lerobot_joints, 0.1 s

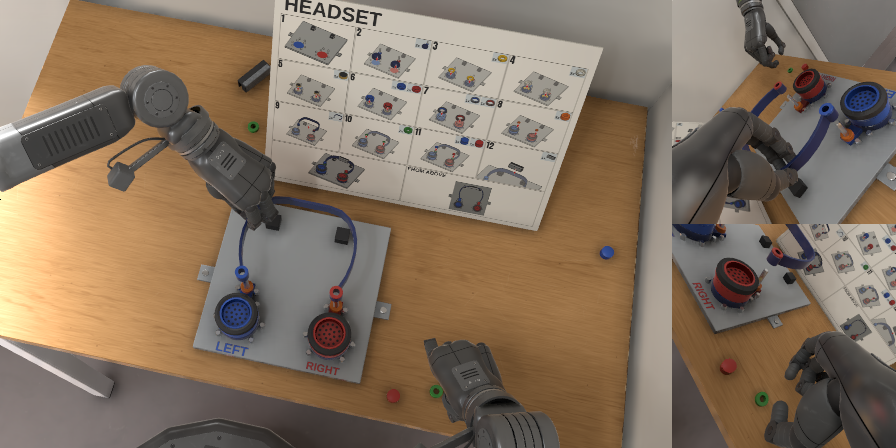R joints -24 43 13 126 55 -62 -16, 312 -319 46, 0 0 -100, 87 50 0, 14, tips 17 26 106, 17 67 108, 7 44 74, -10 40 66, -21 39 59. L joints 71 18 -83 64 116 -66 -78, 478 -17 91, -4 -14 -99, 36 92 -14, 0, tips 15 -40 125, 23 -55 126, 6 -54 126, -9 -40 59, -20 -38 55. Torso joints 302. Base. Camera 116 -204 1083, 35 6 -93, 21 -98 1
{"right_j1.pos": -24.1, "right_j2.pos": 43.3, "right_j3.pos": 12.9, "right_j4.pos": 125.6, "right_j5.pos": 54.6, "right_j6.pos": -62.4, "right_j7.pos": -16.1, "right_grip.pos": 15, "right_thumb_x.pos": 17.0, "right_thumb_y.pos": 26.0, "right_thumb_z.pos": 106.0, "right_index_x.pos": 17.3, "right_index_y.pos": 67.3, "right_index_z.pos": 107.7, "right_middle_x.pos": 6.5, "right_middle_y.pos": 43.6, "right_middle_z.pos": 74.3, "right_ring_x.pos": -9.7, "right_ring_y.pos": 40.0, "right_ring_z.pos": 65.8, "right_little_x.pos": -21.4, "right_little_y.pos": 38.7, "right_little_z.pos": 59.2, "left_j1.pos": 70.8, "left_j2.pos": 17.8, "left_j3.pos": -82.8, "left_j4.pos": 64.0, "left_j5.pos": 116.1, "left_j6.pos": -66.2, "left_j7.pos": -78.5, "left_grip.pos": 0, "left_thumb_x.pos": 14.9, "left_thumb_y.pos": -40.4, "left_thumb_z.pos": 124.7, "left_index_x.pos": 23.1, "left_index_y.pos": -55.4, "left_index_z.pos": 125.6, "left_middle_x.pos": 5.9, "left_middle_y.pos": -54.1, "left_middle_z.pos": 125.8, "left_ring_x.pos": -9.2, "left_ring_y.pos": -39.8, "left_ring_z.pos": 58.6, "left_little_x.pos": -19.8, "left_little_y.pos": -37.7, "left_little_z.pos": 55.1, "t1.pos": 301.7, "forward.pos": 0.0, "left.pos": 0.0, "turn_left.pos": 0.0}

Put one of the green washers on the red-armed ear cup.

{"right_j1.pos": -24.0, "right_j2.pos": 43.0, "right_j3.pos": 12.4, "right_j4.pos": 125.1, "right_j5.pos": 54.3, "right_j6.pos": -61.9, "right_j7.pos": -16.5, "right_grip.pos": 15, "right_thumb_x.pos": 17.0, "right_thumb_y.pos": 26.0, "right_thumb_z.pos": 106.0, "right_index_x.pos": 17.3, "right_index_y.pos": 67.4, "right_index_z.pos": 107.7, "right_middle_x.pos": 6.6, "right_middle_y.pos": 43.7, "right_middle_z.pos": 73.7, "right_ring_x.pos": -9.7, "right_ring_y.pos": 39.9, "right_ring_z.pos": 65.8, "right_little_x.pos": -20.7, "right_little_y.pos": 38.8, "right_little_z.pos": 58.7, "left_j1.pos": 70.8, "left_j2.pos": 17.8, "left_j3.pos": -82.7, "left_j4.pos": 64.0, "left_j5.pos": 116.1, "left_j6.pos": -66.2, "left_j7.pos": -78.5, "left_grip.pos": 0, "left_thumb_x.pos": 16.9, "left_thumb_y.pos": -59.5, "left_thumb_z.pos": 117.2, "left_index_x.pos": 21.5, "left_index_y.pos": -46.7, "left_index_z.pos": 122.3, "left_middle_x.pos": 5.3, "left_middle_y.pos": -44.3, "left_middle_z.pos": 120.8, "left_ring_x.pos": -9.4, "left_ring_y.pos": -39.9, "left_ring_z.pos": 57.9, "left_little_x.pos": -19.0, "left_little_y.pos": -38.5, "left_little_z.pos": 54.7, "t1.pos": 301.7, "forward.pos": -0.1, "left.pos": 0.0, "turn_left.pos": 0.0}
